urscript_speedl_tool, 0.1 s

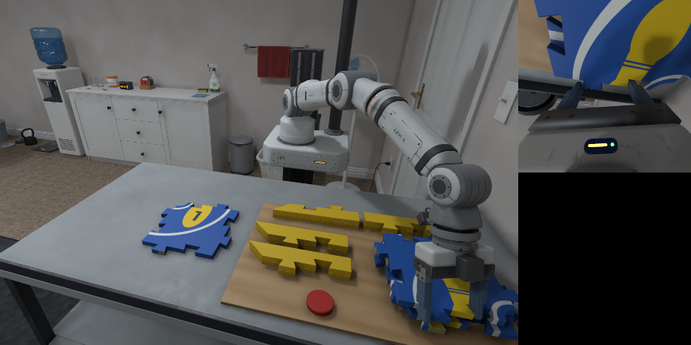R 336 436 330, 2 93 -36, 100 1 8, 84. Base. Camera 502, 0 45 89, 100 0 0

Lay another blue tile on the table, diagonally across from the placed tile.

speedl(in_tool([-0.007, -0.001, -0.072, 0.00, 0.00, 0.00]), a=5)
rq_move(84)
set_base([0.000, 0.000, 0.00])
